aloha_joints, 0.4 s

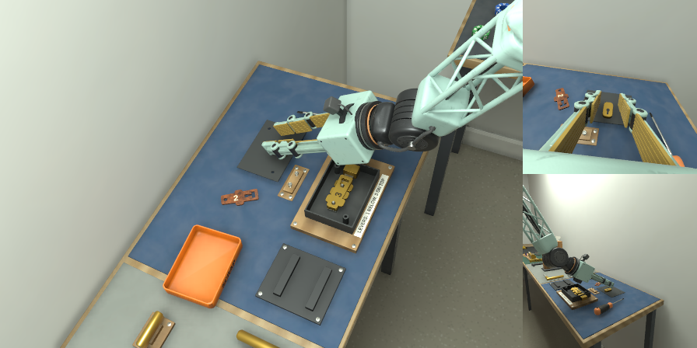R joints 20 57 96 149 33 17, 1092 -277 61, 84 0 -54, 0 -100 0, 45. Torso joints 146. Camera 683 345 990, 35 -46 -82, -88 -45 -13
[0.342, 0.991, 1.672, 2.594, 0.569, 0.291, 0.26, 0.146]

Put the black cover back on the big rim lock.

[0.338, 1.016, 1.657, 2.612, 0.575, 0.277, 0.26, 0.146]
